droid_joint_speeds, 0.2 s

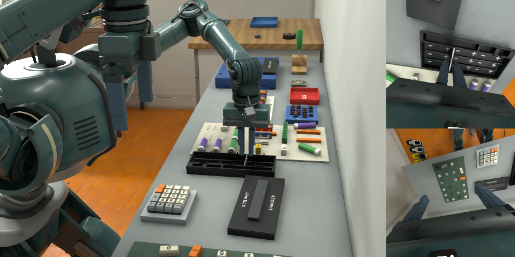R joints 160 52 -117 102 -44 112 -131, 319 -265 327, 0 0 -100, 0 100 0, 110. L joints 122 39 -124 107 -69 72 -35, 441 180 48, 0 0 -100, -100 3 0, 12. Torso joints 264. Base. Camera 564 -907 577, -21 89 -39, 98 22 -4

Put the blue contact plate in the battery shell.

[0.00, 0.00, 0.00, 0.00, 0.00, 0.00, 0.00, 0.00, -0.04, 0.42, 0.11, -0.04, -0.13, 0.27, -1.61, 0.89, 0.000, 0.000, 0.000, 0.00]
